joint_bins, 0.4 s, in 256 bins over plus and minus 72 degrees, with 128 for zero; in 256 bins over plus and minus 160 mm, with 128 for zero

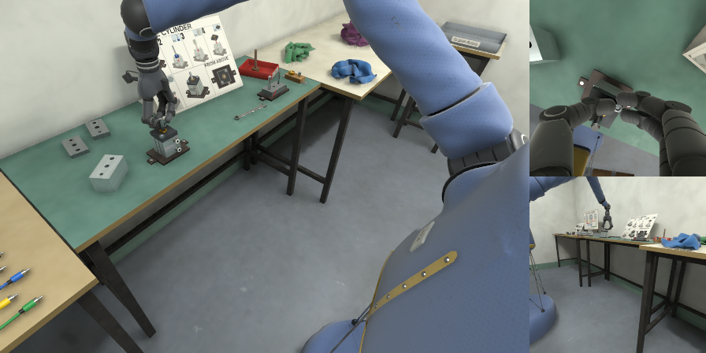R joints 128 11 -144 76 -54 46 -134, 936 -143 895, 1 0 -100, 28 -96 0, 3, tips 0 -14 159, 15 7 158, -15 15 161. Torso joints 443. Base. Camera 276 383 1420, 34 -64 -69, -87 -50 4

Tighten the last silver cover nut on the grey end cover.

122 134 143 125 109 119 189 0 128 129 127 128 127 128 128 126 127 128 128 128 128
